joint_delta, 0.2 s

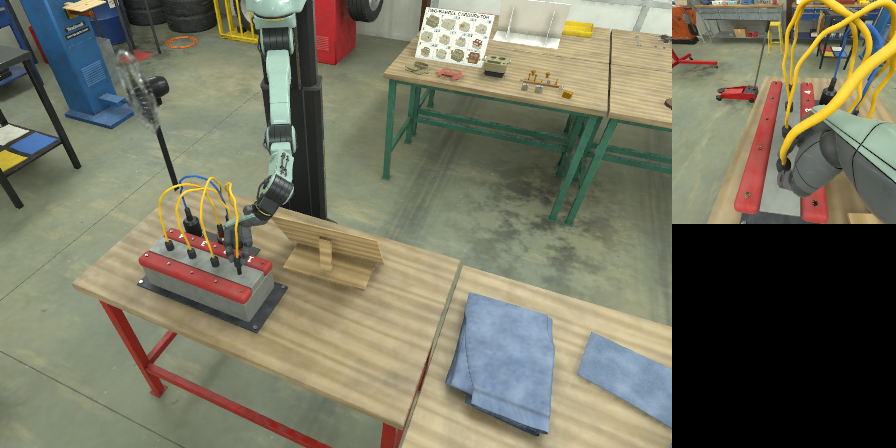R joints -10 54 51 -37 -100 136, 838 -21 189, 54 -10 -83, -50 -84 -22, 8, tips 8 36 148, 23 71 149, 8 55 75, -14 52 66. Torso joints 669. Base. Camera 1749 381 1186, -73 -8 -67, -9 100 -2

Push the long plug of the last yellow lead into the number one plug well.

R500500501500500499492t506516496i502486495m500500501r500500501 B500500500
